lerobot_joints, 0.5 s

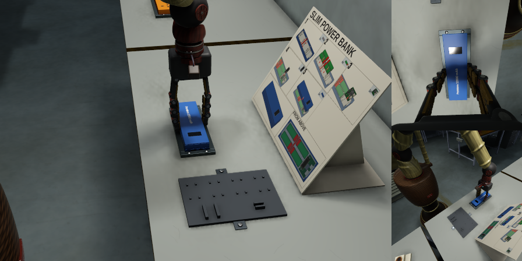R joints -27 38 20 84 0 37 -57, 603 294 37, 1 1 -100, -99 11 -1, 55. Torso joints 249. Camera 328 -716 683, 23 81 -55, 96 -27 0
{"j1.pos": -27.0, "j2.pos": 38.1, "j3.pos": 20.1, "j4.pos": 84.1, "j5.pos": 0.2, "j6.pos": 36.8, "j7.pos": -56.6, "grip.pos": 42, "t1.pos": 248.9}

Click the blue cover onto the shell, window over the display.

{"j1.pos": -27.2, "j2.pos": 38.0, "j3.pos": 20.1, "j4.pos": 84.1, "j5.pos": -0.6, "j6.pos": 37.1, "j7.pos": -55.3, "grip.pos": 50, "t1.pos": 249.1}
